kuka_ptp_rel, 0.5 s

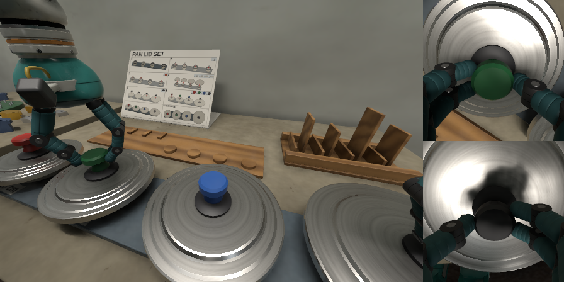R joints 125 61 -124 130 94 -50 172, 344 -167 89, 0 0 -100, 4 -100 0, 32, tips 0 -25 145, 12 24 146, -12 24 146. L joints 69 89 -66 134 -94 77 -166, 333 294 87, 0 1 -100, -67 74 0, 32, tips 0 25 146, 12 -24 146, -12 -23 147. Torso joints 466. Base. Head 19 29. Camera 193 30 234, 83 29 -49, 33 -94 0

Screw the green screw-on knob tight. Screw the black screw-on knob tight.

R: PTP_REL {A1 -1.08, A2 0.17, A3 0.94, A4 0.18, A5 -0.89, A6 -0.77, A7 -33.73}
R: GRIP(40.5)
R: SET_thumb({thumb_x 0.0, thumb_y -11.1, thumb_z 2.5})
R: SET_index({index_x 0.0, index_y 11.2, index_z 2.4})
R: SET_middle({middle_x 0.0, middle_y 11.0, middle_z 2.3})
L: PTP_REL {A1 0.32, A2 0.12, A3 -0.72, A4 0.06, A5 0.05, A6 -0.62, A7 35.84}
L: GRIP(41.5)
L: SET_thumb({thumb_x 0.0, thumb_y 13.6, thumb_z 3.0})
L: SET_index({index_x 0.0, index_y -11.3, index_z 2.0})
L: SET_middle({middle_x 0.0, middle_y -12.8, middle_z 2.1})
